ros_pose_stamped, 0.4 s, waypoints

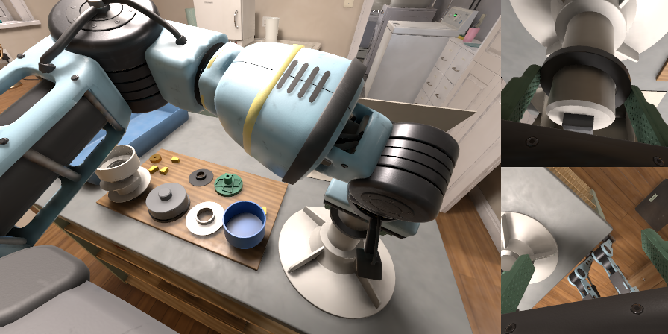R 438 -332 308, 0 0 -100, -57 -82 0, 110. L 480 -64 158, 45 -9 -89, 21 98 1, 85. Base. Head 23 42. Camera 206 32 473, 69 28 -67, 38 -92 0
right_pose: {position: {x: 0.4384, y: -0.3324, z: 0.3077}, orientation: {x: 0.954, y: -0.300, z: 0.001, w: 0.000}}
right_gripper: {position: 0.1100}
left_pose: {position: {x: 0.4797, y: -0.0642, z: 0.1582}, orientation: {x: 0.103, y: 0.966, z: -0.022, w: 0.236}}
left_gripper: {position: 0.0853}
base: {forward: 0.0000, left: 0.0000, turn_left: 0.000}
head: {pan: 0.393, tilt: 0.733}

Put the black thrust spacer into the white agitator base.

right_pose: {position: {x: 0.4386, y: -0.3322, z: 0.3078}, orientation: {x: 0.954, y: -0.300, z: 0.001, w: 0.001}}
left_pose: {position: {x: 0.4763, y: -0.0631, z: 0.1320}, orientation: {x: 0.096, y: 0.909, z: -0.040, w: 0.403}}
left_gripper: {position: 0.0832}
base: {forward: 0.0000, left: 0.0001, turn_left: 0.000}
